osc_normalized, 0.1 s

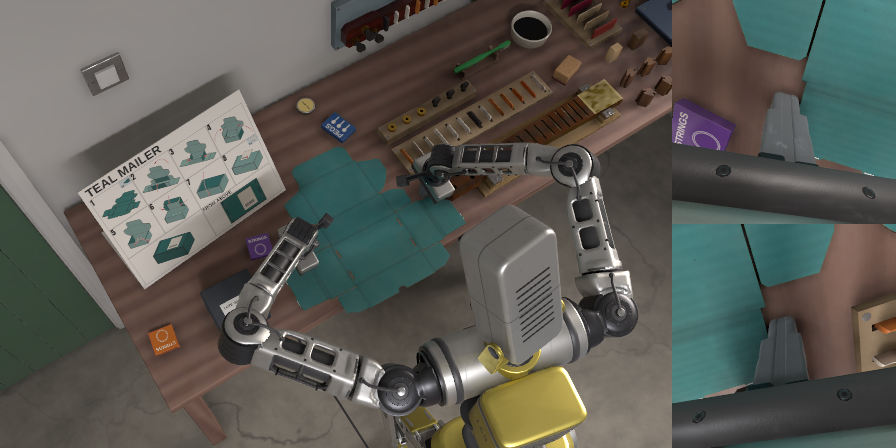R 538 -69 13, 18 3 -98, 97 18 18, 0. L 470 290 14, 18 3 -98, -97 -18 -18, 0. Base. Camera -227 448 1638, 42 -15 -90, -33 -94 1

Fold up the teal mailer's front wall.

[0.003, 0.001, 0.000, 0.002, -0.006, 0.028, 1.00, -0.034, -0.008, 0.003, 0.000, 0.001, 0.025, 1.00, 0.000, 0.000, 0.000]
